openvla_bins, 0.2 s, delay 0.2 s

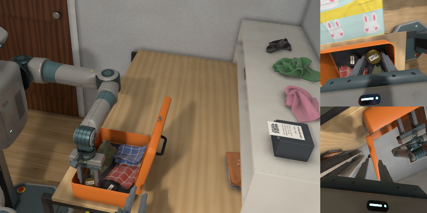R -73 301 1079, 13 -50 85, -77 -60 -24, 36. L -290 321 1299, -6 82 57, -98 -16 12, 54. Base. Camera 1068, 6 -82 -57

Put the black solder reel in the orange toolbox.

128 128 128 128 128 128 71 128 130 130 128 128 128 97 128 128 128
